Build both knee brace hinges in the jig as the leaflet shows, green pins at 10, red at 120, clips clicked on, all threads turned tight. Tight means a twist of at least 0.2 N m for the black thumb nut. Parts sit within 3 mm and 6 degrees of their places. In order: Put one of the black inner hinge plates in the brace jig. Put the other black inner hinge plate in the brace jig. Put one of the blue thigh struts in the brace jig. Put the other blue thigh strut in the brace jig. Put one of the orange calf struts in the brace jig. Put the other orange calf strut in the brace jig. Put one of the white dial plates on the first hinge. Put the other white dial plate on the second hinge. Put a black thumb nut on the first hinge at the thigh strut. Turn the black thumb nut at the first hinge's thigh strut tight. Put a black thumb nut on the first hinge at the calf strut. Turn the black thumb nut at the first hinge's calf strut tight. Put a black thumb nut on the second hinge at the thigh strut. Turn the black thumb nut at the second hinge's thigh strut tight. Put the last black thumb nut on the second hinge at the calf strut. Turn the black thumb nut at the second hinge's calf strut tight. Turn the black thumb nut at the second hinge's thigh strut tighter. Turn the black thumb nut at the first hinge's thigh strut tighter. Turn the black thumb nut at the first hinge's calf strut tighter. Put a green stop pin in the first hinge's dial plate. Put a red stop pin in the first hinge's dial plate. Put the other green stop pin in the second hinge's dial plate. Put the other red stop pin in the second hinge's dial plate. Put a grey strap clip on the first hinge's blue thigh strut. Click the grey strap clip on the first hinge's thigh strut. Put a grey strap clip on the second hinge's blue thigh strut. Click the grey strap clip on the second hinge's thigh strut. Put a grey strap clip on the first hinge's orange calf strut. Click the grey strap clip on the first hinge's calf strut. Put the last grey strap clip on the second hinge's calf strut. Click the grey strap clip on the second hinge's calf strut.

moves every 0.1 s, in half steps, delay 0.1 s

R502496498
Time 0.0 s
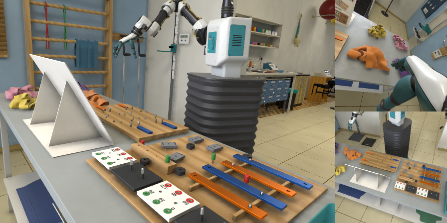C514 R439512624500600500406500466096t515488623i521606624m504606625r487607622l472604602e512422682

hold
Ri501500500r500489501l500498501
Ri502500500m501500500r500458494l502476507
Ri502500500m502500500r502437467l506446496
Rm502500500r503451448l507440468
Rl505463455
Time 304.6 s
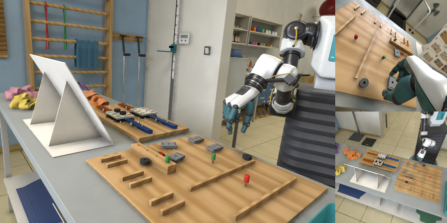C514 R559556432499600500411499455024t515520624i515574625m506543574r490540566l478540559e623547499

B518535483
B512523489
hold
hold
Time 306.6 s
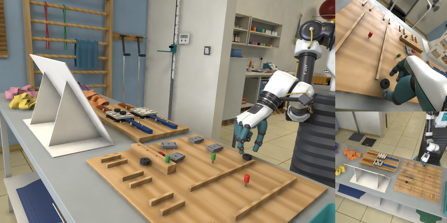C514 R566570425500600500409500459024t515520624i515574625m506543574r490540566l478540559e638550491

R502520502
hold
R502500500
R502496500
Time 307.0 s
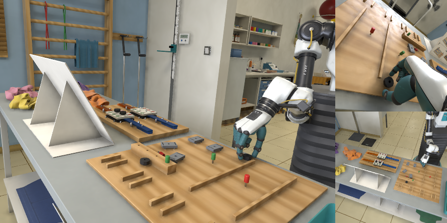C514 R566573425500600500409500459024t515520624i515574625m506543574r490540566l478540559e638550492

Rt500505500i500495500
hold
Ri500494500
Rt500504500i500494500
Ri500494500
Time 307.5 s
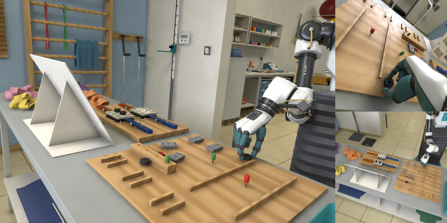C514 R566573425500600500409500459015t515525624i515567626m506543574r490540566l478540559e638550492

Rt500504500i500494500
Rt500501500i500499500
Rt500504499i500495498r500500499
Rt500508498i501491497m500500497r500500497l501500498
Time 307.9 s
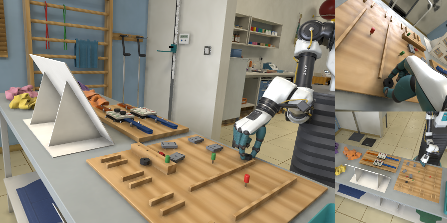C514 R566573425500600500409500459013t515526624i515565626m506543574r490540566l478540559e638550492

Rt501511497i502488496
Rt501511497m500500497r500500497l501500497
Rm500500497r500500497
R502494500t501511497i501490497m500500497r500500497l500500498
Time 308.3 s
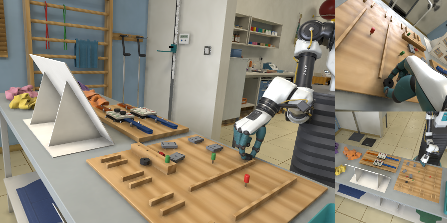C514 R566573425500600500409500459011t515527624i516563625m506544571r490540563l479540557e638550492

R502488500m500500497r500500497l500500498
R502472502
R502454502m500500497r500501497l500501498
R502440500
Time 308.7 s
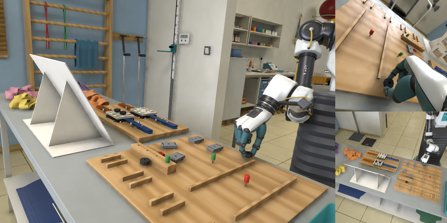C514 R566569425500600500409500459011t515528624i515563625m506544567r490540559l479540554e637549491

R502438500m500500497r500501498l500501498
R502448500
hold
R504490501m500501498r500501499l500501499
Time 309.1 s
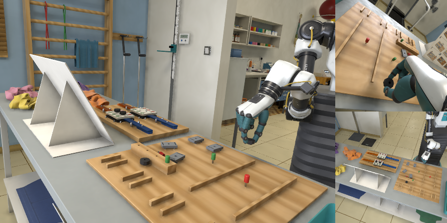C514 R566560425500600500409500459011t515528624i515563625m507544564r490541557l478541552e636548488

hold
hold
R482484515500502500500r499501499
R459476532
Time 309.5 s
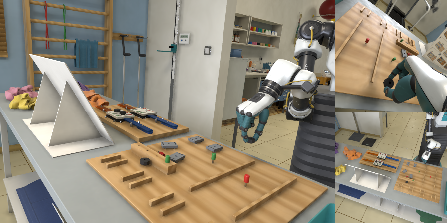C514 R566559425500600500409500459011t515528624i515563625m507545562r490542556l478542551e635548488

R432476551500504500500
R420490563500506500500
R413496571500508500500
R414496575498506500500
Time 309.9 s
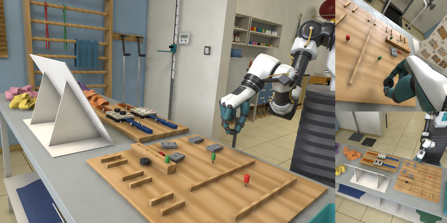C514 R553557435500600500408500462011t515528624i515563625m507545562r490542556l478542551e623547496

R416494576498506500500
R418494576500506500500
R418496576500508502500
R419496578500508502500
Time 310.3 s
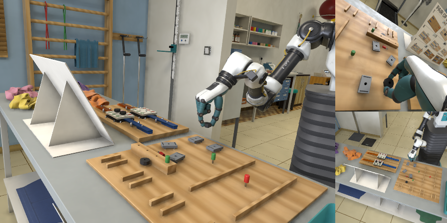C514 R533557452500600500406500467011t515528624i515563625m507545562r490542556l478542551e602541518

R421496581500508500500
R424494583500506500500
R426496583500506500500
R428496582498506502500
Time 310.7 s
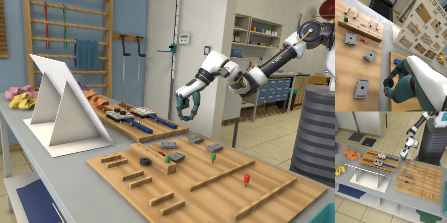C514 R519557466500600500404500470011t515528624i515563625m507545562r490542556l478542551e593533531

R430494584498508502500
R434496583500508500500
R434494585500506500500
R437496587500506500500t502511498r500501500
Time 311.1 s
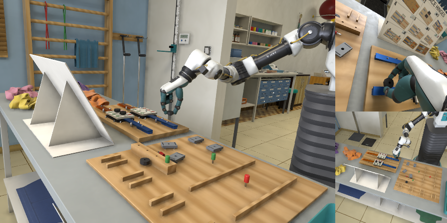C514 R505557483501600500403501475011t515528624i515563625m507545562r490542556l478542551e586520545

R437496589500506502500
R439496588500508502500
R443494590500508502500
R447494589500508500500
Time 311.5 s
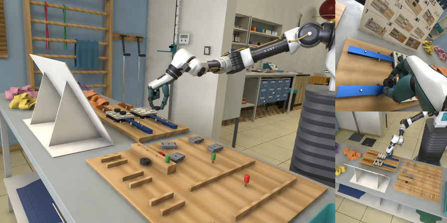C514 R490557502500600500402500480011t515527624i515563625m507545562r490543556l478542551e582506554

R453496586500506500500
R459498577500506500500
R475508551
R490518524
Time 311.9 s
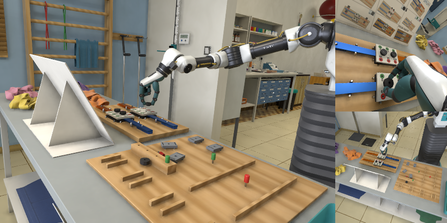C514 R482557516501600499401501484011t515527624i515563625m507545562r490543556l478542551e580502555

R501516506
hold
R504496499
R504496499500500502500
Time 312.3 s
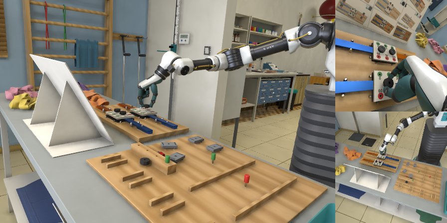C514 R481560518501600500401501484011t515527624i515563625m507545562r490543556l478542551e581505553

hold
hold
hold
R504500499
R504502499
